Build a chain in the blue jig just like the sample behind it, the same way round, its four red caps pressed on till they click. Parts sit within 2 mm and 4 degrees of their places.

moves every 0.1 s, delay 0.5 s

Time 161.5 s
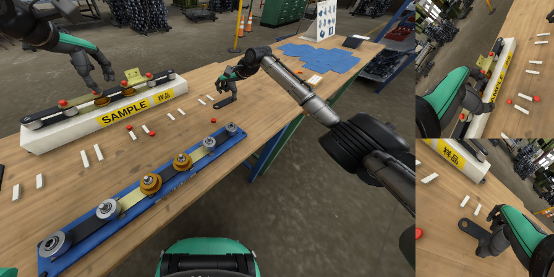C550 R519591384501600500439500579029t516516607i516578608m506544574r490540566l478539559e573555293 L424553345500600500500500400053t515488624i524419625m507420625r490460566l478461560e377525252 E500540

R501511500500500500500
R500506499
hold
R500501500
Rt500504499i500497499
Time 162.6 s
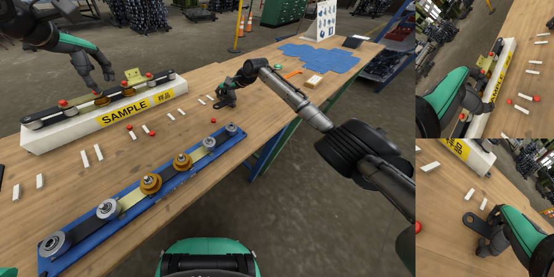C550 R520599384501600499438502579028t516517607i516577608m506544574r490540566l478539559e572558292 L424553345500600500500500400053t515488624i524419625m507420625r490460566l478461560e377525252 E500540

Rt499501499i500497499m500500498r500500499l501500499
Rm500500497r500500498l501500498
Rt500503499i501496499m500500497r500500497
Rt501503500i501496500m500500498l500500498
Rt501504499i501495499m500500498r500501498l500501498
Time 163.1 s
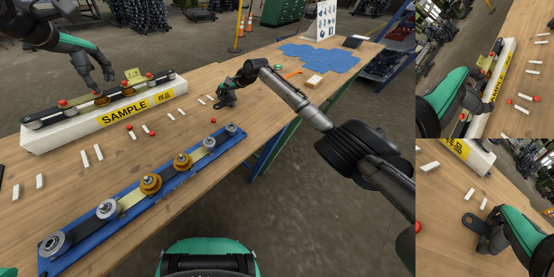C550 R520600384502600498438502579020t517522606i517570607m506544574r490540566l478539559e572558292 L424553345500600500500500400053t515488624i524419625m507420625r490460566l478461560e377525252 E500540

Rt500505499i500494499m500500498r500501498
Rt500506499i500493498m500500498l500501498
Rt500506498i501492497m500500498r499501498
R500499500
R500495500t501508498i502491497m500500498r500501498l500500499
R500490500
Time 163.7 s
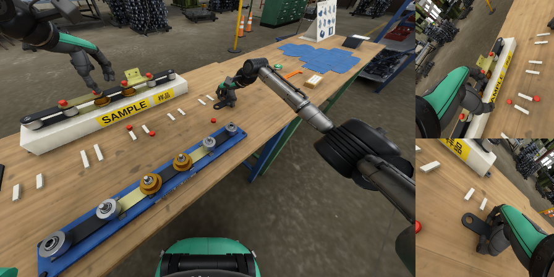C550 R520599384502600498438502579019t517523606i517569608m506544570r490541563l479540556e572558292 L424553345500600500500500400053t515488624i524419625m507420625r490460566l478461560e377525252 E500540

R500484500t501509497i502490496m500500498r500500498l500500499
R500480499t500511496i501489496l500500499
R500475497e505489502
R499473494t501513495i502488495m500501498r500501499l500501499e508489502
R498475487
R496480478t501514495i502486494m500501498r500501498l501501498
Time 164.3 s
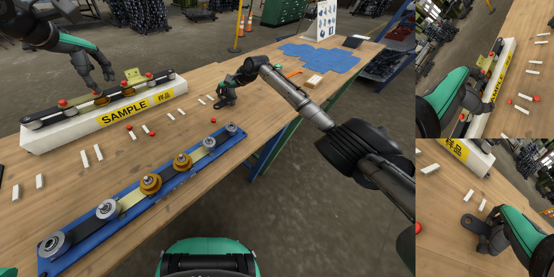C550 R520597384502600498438502579019t517523607i518569608m506544567r490542560l478540554e572557292 L424553345500600500500500400053t515488624i524419625m507420625r490460566l478461560e377525252 E500540

R495485469500499500500
R494489461
R493491456500499500500
R492491453
R492491452500499500500
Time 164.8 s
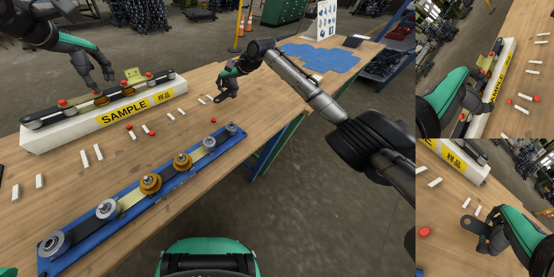C550 R519584378501600499439502579019t517523607i518569609m506545564r490542558l478541552e578553292 L424552345500600500500500400053t515488624i524419625m507420625r490460566l478461560e377525252 E500540

R492490453e519502487
R492490453499499501500e517500489
R492491453
R492492456499499500500
R493492461500499500500
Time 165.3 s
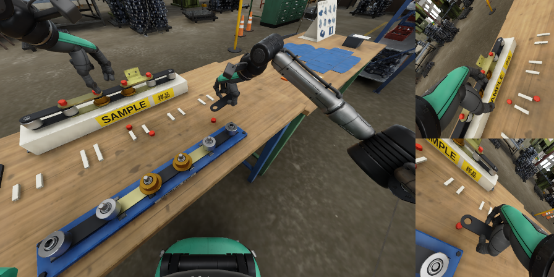C550 R515579358501600500438501578019t517523608i517569609m506545564r490543557l479542551e588557286 L424552345500600500500500400053t515488624i524419625m507420625r490460566l478461560e377525252 E500540

R494496468
R495501474499499500500
R497506483
R499509491
R500507497
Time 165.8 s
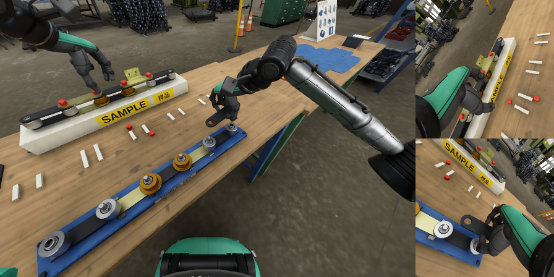C550 R511575335501600501437500577019t517523608i517569609m506545564r490543557l479542551e596558280 L424552345500600500500500400053t515488624i524419625m507420625r490460566l478461560e377525252 E500540

hold
hold
R499499499
hold
hold
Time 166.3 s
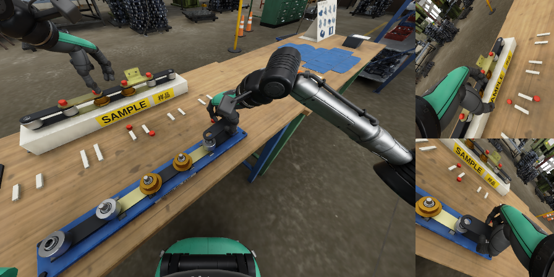C550 R510577325501600500436500577019t517523608i517569609m506545564r490543557l479542551e598560278 L424552345500600500500500400053t515488624i524419625m507420625r490460566l478461560e377525252 E500540

hold
R501500500499499502500
R501500501498499503500
R501500501497499504500
R501500501496500504500
R501501500496500504500
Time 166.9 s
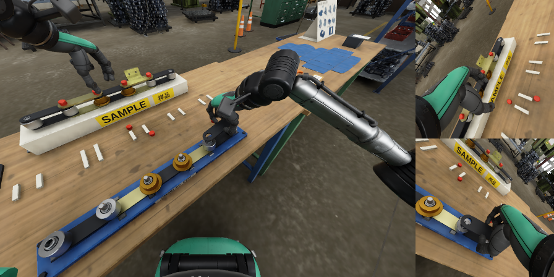C550 R509577325501600500436501577019t517523608i517569609m506545564r490543557l479542551e598560277 L424552345500600500500500400053t515488624i524419625m507420625r490460566l478461560e377525252 E500540

R501501501496499504500
R501501501496499504500
R501501500496499504500
R501501500496499505500t500514494i503486493m500500499r500501499l500500499
R501500501497499505500
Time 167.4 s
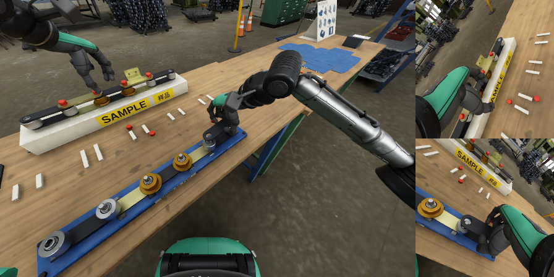C550 R510578325495600495435501576019t517523608i517569609m506545564r490543557l479542551e599561276 L424552345500600500500500400053t515488624i524419625m507420625r490460566l478461560e377525252 E500540

R501500501497499504500
R501500500497499503500
R500500500498500502500
hold
hold
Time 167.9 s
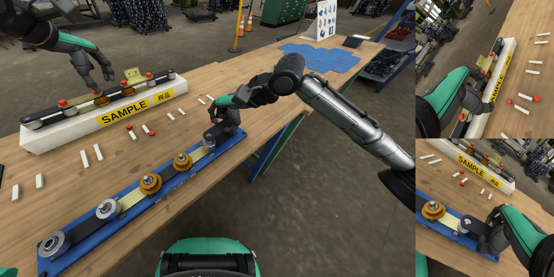C550 R510579325487598488433501575019t517523608i517569609m506545563r490543556l478542551e601562274 L424552345500600500500500400053t515488624i524419625m507420625r490460566l478461560e377525252 E500540

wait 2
R500500499500501499500
R500500499500502498500
R500500499500503498500
R500501499500503499500
R500504499500502499500
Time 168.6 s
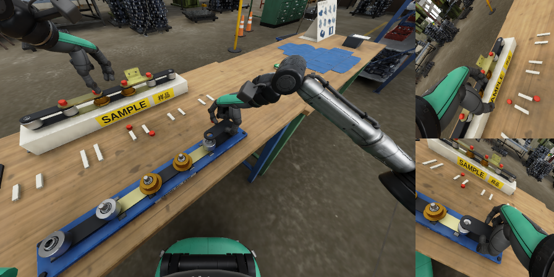C550 R510579326483597484433501574019t516523607i518569609m506545563r490543556l478542550e601563273 L424552345500600500500500400053t515488624i524419625m507420625r490460566l478461560e377525252 E500540

R500506499500502499500
R500508500500501499500
R500508500
R499506500
R499503501
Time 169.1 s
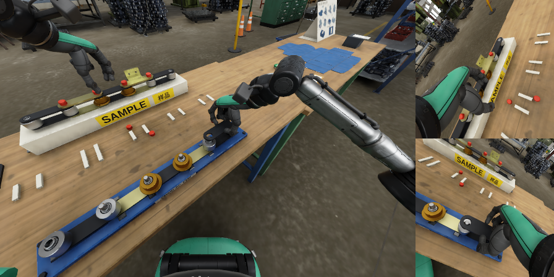C550 R510580325485598485436502577019t516523607i518569609m506545563r490543556l478542550e601563274 L424552345500600500500500400053t515488624i524419625m507420625r490460566l478461560e377525252 E500540

R500502501
R501501500
R501500499
R501499498
R501499498
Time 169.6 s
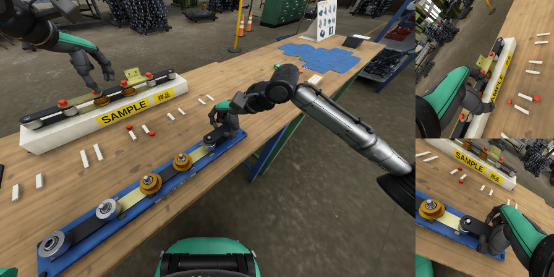C550 R510584325486598485437503578019t516523607i518569609m506545563r490543556l478542550e601564273 L424552345500600500500500400053t515488624i524419625m507420625r490460566l478461560e377525252 E500540

R501500498
R500500499
R499501499
R499501500
R499501500
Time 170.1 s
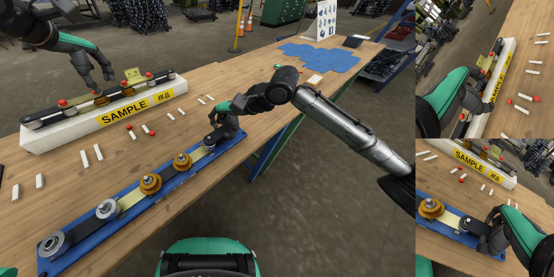C550 R510584325486598485437503578019t516523607i518569609m506545563r490543556l478542550e601565273 L424552345500600500500500400053t515488624i524419625m507420625r490460566l478461560e377525252 E500540

R499501500
R499501500
R500502500
R500502499
hold
R500499499
hold
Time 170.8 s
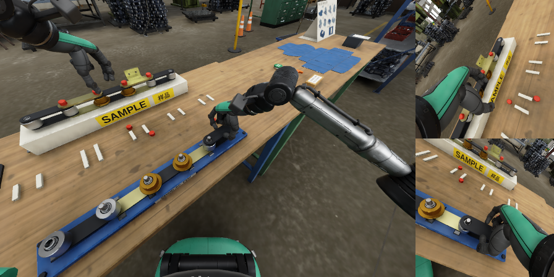C550 R510585325486598485437503578019t516523607i518569609m506545563r490543556l478542550e601565273 L424552345500600500500500400053t515488624i524419625m507420625r490460566l478461560e377525252 E500540

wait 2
R500500499t501507498i501492497
Rt499500500i500499500
Rt500499500i500501500
Rt500498500i500502500
Rt500497500i500503500
Rt500496500i500503500
Rt499494500i499508499m500499504r500498503l501498502
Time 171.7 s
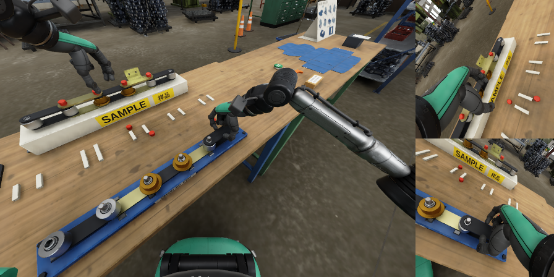C550 R510586325486598485437503578019t516523607i518569609m506545563r490543556l478542550e601565272 L424552345500600500500500400053t515488624i524419625m507420625r490460566l478461560e377525252 E500540

Rt499496500i498506499m500499506r500499503l500498505
Rt500498500m500500506r500498507l500499504
Rm500500506r500500504l500499506
Rm500500505r500499502
Rm500499504r500500502l501499504
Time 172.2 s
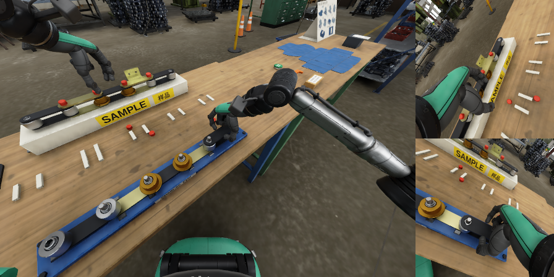C550 R510586325486598485437503578024t516519607i518572609m506545563r490543556l478542550e601565272 L424552345500600500500500400053t515488624i524419625m507420625r490460566l478461560e377525252 E500540

hold
Rm500500501
Rm500500501r500500502
Li499498500
Lt500506501i498492501m499510497
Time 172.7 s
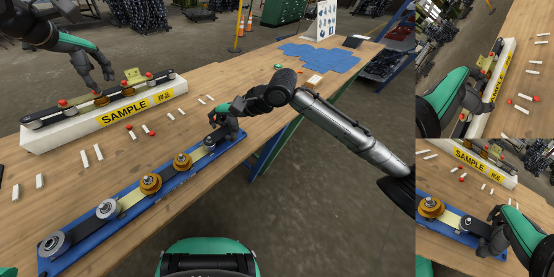C550 R510586325486598485437503578030t516516607i516578608m506544572r490541562l478539558e601565272 L424552345500600500500500400053t515488624i524419625m507420625r490460566l478461560e377525252 E500540

Rr500499501 Lt500515501i495484501m498529479
Lt500521499i494482499m499535460
Lt501519497i494484497m501525456
Lt500511498m501510474
Lm501502490
Li499498500m500500495
hold
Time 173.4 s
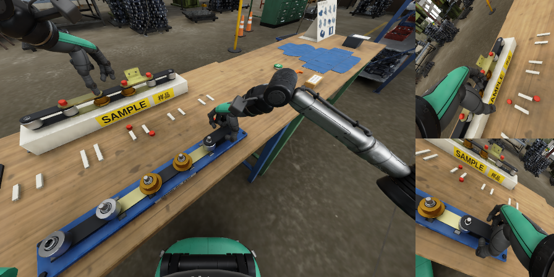C550 R510586325486598485437503578029t516516607i516578608m506543574r490541565l479539559e601565272 L424552345500600500500500400059t515497626i521407627m505440613r490460566l478461560e377525252 E500540

hold
R500493500
R500487500
R500481499
R500480499
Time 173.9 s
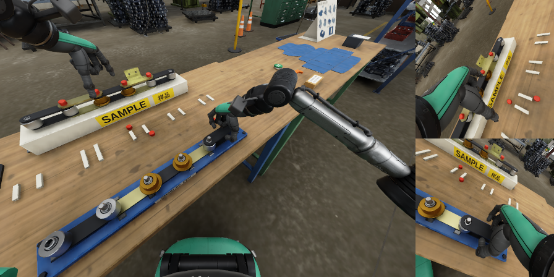C550 R510586325486598485437503578029t516516607i516578608m506543574r490540566l479539559e601565272 L424552345500600500500500400071t515512623i516394624m506457576r490460566l478461560e377525252 E500540

R500481500e500490506
R500486500
R501492500
hold
R500499500
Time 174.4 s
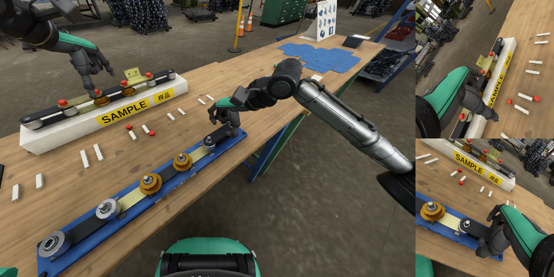C550 R510580325486598485437503578029t516516607i516578608m506543574r490540566l479539559e601564274 L424552345500600500500500400071t515512623i515394624m506457574r490460566l478461560e377525252 E500540

hold
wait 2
B496506499
B490515499
B484524498
B482527499
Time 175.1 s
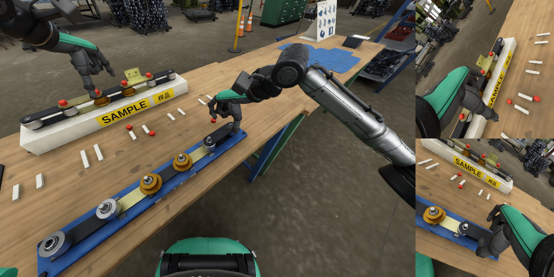C550 R510575325486598485437503578029t516516607i516578608m506543574r490540566l479539559e600561276 L424553345500600500500500400071t515512623i515394624m506457574r490460566l478461560e377525252 E500540

B484525499
B490517499
hold
hold
hold
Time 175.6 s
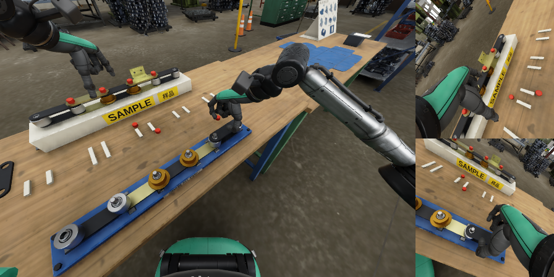C550 R510575325486598485437503578029t516516607i516578608m506543574r490540566l479539559e601561277 L424553345500600500500500400071t515512623i515394624m506457574r490460566l478461560e378525253 E500540

hold
hold
hold
hold
hold
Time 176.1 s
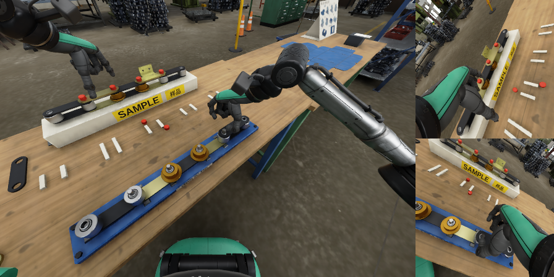C550 R510575325486598485437503578029t516516607i516578608m506543574r490540566l479539559e600561275 L424553345500600500500500400071t515512623i515394624m506457574r490460566l478461560e376525251 E500540

hold
hold
hold
hold
hold
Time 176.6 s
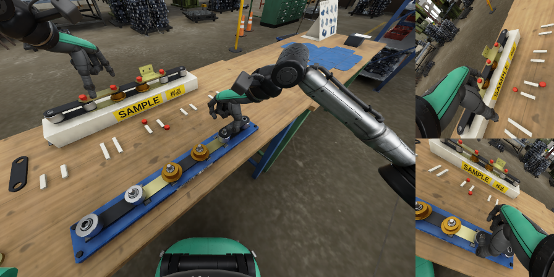C550 R510575325486598485437503578029t516516607i516578608m506543574r490540566l479539559e600561276 L424553345500600500500500400071t515512623i515394624m506457574r490460566l478461560e377525252 E500540

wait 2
R501492500 L498500505500503501500t500494502i500507502
R505484501500501500500 L496500510501505502500
R514480504501504499500 L495500516502508503500t500489503i500511503m500500499r500500499l501500499
R525481507501508498500 L493501521502511503500t500495500i500504500m500499500r501500500l501500500
R536482510501511497500 L492501526502514504500m500499500r501500500
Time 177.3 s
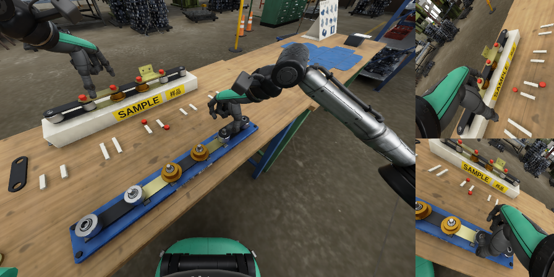C550 R510575325486598485437503578029t516516607i516578608m506543574r490540566l479539559e600561276 L424553345500600500500500400071t515512623i515394624m506457574r490460566l478461560e377525252 E500540

R545485513502513496500 L490502529503515505500m500500501r500500501
R549486514502514496500 L489504532503516506500t500497501i500505501m500500499r499500499
R550486514502514496500 L489506533503517506500t500501500i500499500m500501500r499500500
R549485514502514495500 L489508533503517506500
R549485514502514495500 L488511532503517505500
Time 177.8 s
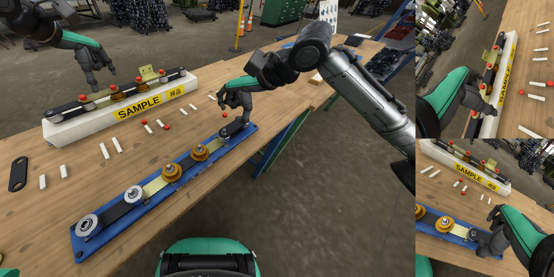C550 R520566328487598488446503584029t516516607i516578608m506543574r490540566l479539559e604556274 L420553354495600502483502401056t515502625i515405626m506456574r491460566l479461559e379525257 E500540

R550485515502514495500 L488514532503517505500e516502522
R550486515502514496500 L488517533504517506500
R548486514502514496500 L488523533504517506500
R546487513502514496500 L489530531503516506500
R540489512502512496500e506490492 L490537527503514505500
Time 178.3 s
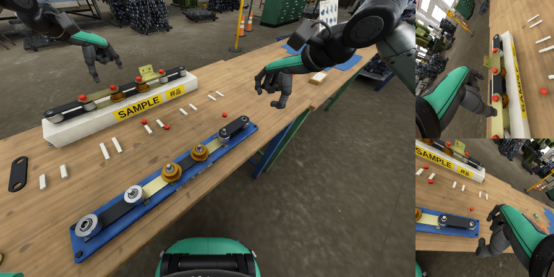C550 R543559335492599494467503594029t516516607i516578608m506543574r490540566l479539559e612551267 L415556370487599509456502410057t515503625i515404626m506457574r490460566l479461559e384526265 E500540

R534494510502510496500e505492493 L492541521502511504500
R523503506501506497500e505496492 L494540513502507503500
R512510503500503499500 L497535507501504502500
R504507501 L498526502
L500518500
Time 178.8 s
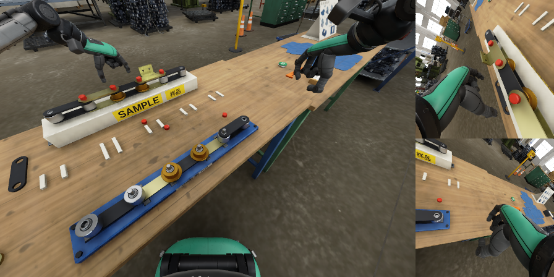C550 R569552343497600499492501600029t516516607i516578608m506543574r490540566l479539559e618545261 L409568388482597518431501428058t515503625i515403625m506457574r490460566l479461559e395529279 E500540

L500509500
hold
L500500500
R500500500
hold
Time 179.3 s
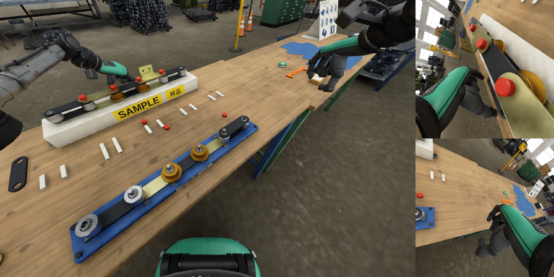C550 R578554346500600500500500600029t516516607i516578608m506543574r490540566l479539559e620543258 L407585393481596521424500435058t515503625i515403625m506457574r490460566l479461559e405537286 E500540

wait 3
R499500499
hold
hold
R500499500500501500500
hold
L499501499
